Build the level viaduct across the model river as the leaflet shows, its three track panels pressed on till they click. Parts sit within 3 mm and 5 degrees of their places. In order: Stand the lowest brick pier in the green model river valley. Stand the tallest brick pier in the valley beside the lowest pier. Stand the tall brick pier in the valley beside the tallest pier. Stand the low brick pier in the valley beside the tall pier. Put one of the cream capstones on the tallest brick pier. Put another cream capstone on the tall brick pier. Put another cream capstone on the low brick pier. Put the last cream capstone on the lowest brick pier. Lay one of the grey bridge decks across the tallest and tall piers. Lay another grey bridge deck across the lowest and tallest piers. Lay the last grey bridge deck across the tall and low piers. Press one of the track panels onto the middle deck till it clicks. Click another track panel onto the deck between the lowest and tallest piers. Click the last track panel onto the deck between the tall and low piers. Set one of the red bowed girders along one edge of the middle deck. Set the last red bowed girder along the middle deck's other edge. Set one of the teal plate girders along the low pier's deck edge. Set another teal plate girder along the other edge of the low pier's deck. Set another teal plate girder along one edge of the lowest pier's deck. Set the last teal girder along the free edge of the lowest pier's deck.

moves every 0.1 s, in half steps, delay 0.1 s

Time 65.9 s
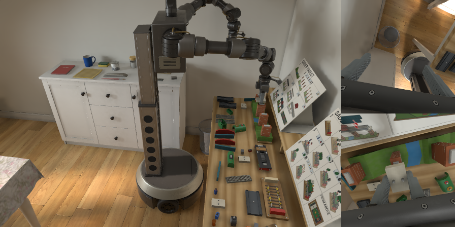C533 R640697586500600500481500402035e597600551 L617665718500600500493500400110e574561744

R505518497
R500516500
R500512500
R500510500
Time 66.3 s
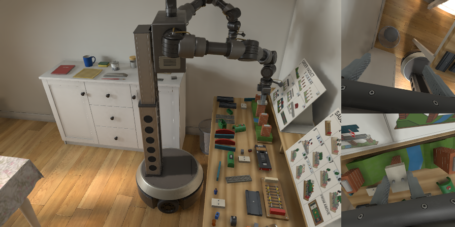C533 R642701586500600500481500402035e597604554 L617665718500600500493500400110e574561744

R500508500
hold
hold
R500502500500500500511
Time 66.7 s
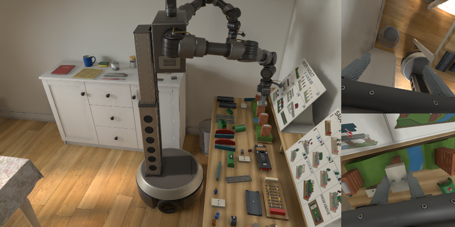C533 R642701586500600500481500402035e597604554 L617665718500600500493500400110e574561744

hold
hold
R500498498
R498498498
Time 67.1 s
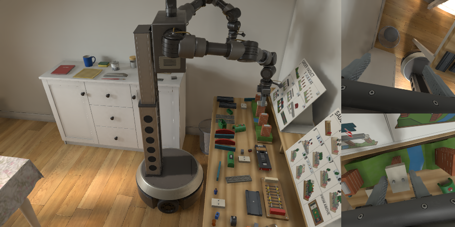C533 R642702586500600500481500402046e597605554 L617665718500600500493500400110e574561744

hold
hold
hold
R500484500
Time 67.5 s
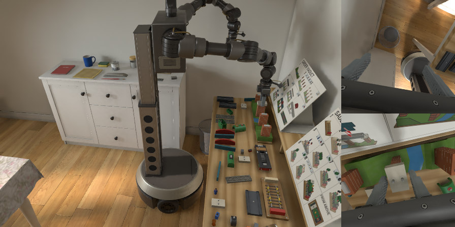C533 R642702586500600500481500402046e597605554 L617665718500600500493500400110e574561744

R497468495
R486454474e504454452
R473452448
R461474422
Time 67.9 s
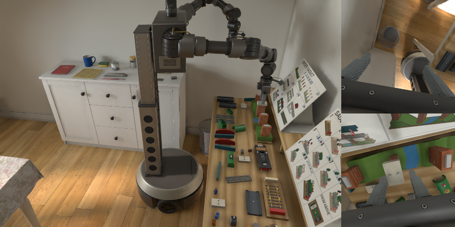C533 R640695583500600500481500402046e598599549 L617666718500600500493500400110e574561744

R455502409
R451516402
R451516404
R450518406
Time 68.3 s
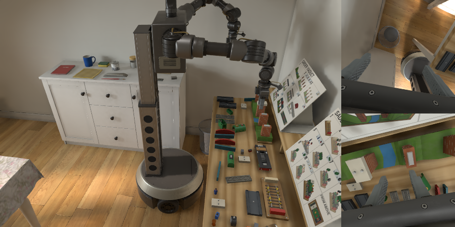C533 R630695563501600500481500402046e595595527 L617665717500600500493500400110e573561744

R450520408
R452520406
R451522404500502500500e456504415
R452522406e455500423
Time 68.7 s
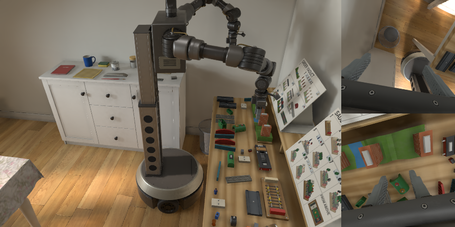C533 R620699543501600500481500402046e587597506 L617665718500600500493500400110e573561744

R452522406
R452520406
R450522406
R452522408
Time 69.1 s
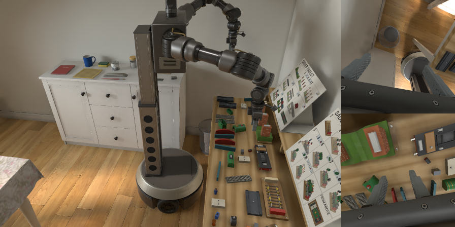C533 R610703523501600500480500402046e576597490 L617665718500600500493500400110e573561744

R452522408
R451522404e430516439
R452522406e429520445
R453522410e435512454
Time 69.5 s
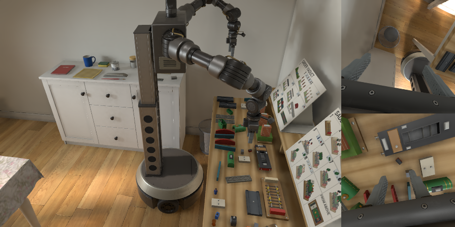C533 R600708503500600500480500402046e563600476 L617665718500600500493500400110e573561744

R456522415500502500500
R467524441
R481524465
R493514485
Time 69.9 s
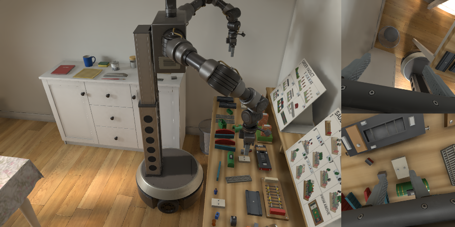C533 R591713488500600500479500402046e551602468 L617665717500600500493500400110e573561744

hold
hold
R500500502
hold
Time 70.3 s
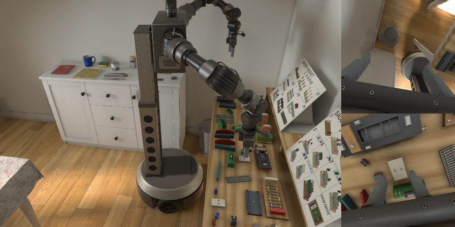C533 R591714487500600500479500402046e550603468 L617665718500600500493500400110e573561744

hold
R496512501500494500500
R492526502500490500500e496522501
R492542500500490500500e501534506
R492550500500492500500
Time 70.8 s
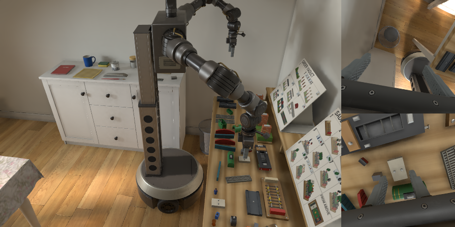C533 R590717487500600500483500401046e550605468 L617665718500600500493500400110e573561744

R496544501
R498530500
R500514500500500500500
hold
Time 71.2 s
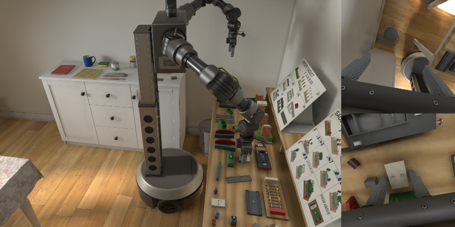C533 R589727487500600500487500401046e551611470 L617665718500600500493500400110e573561744

hold
R498498500500500500460
R500498500500500500460
R500500500500500500460
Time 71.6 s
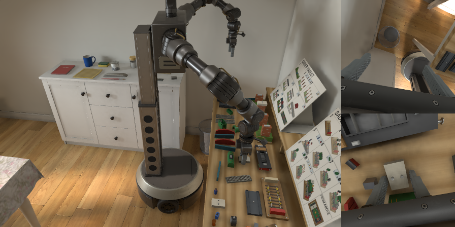C533 R589727487500600500487500401046e551611470 L617665718500600500493500400110e573561744

R500500500500500500460
R500500500500500500490
R500500500500500500490
R500500500500500500490
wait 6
R500484500
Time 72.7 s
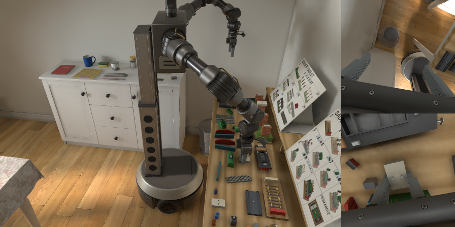C533 R589727487500600500487500401035e551611470 L617665718500600500493500400110e573561744

R500464502
R506436511
R514418526
R529424551
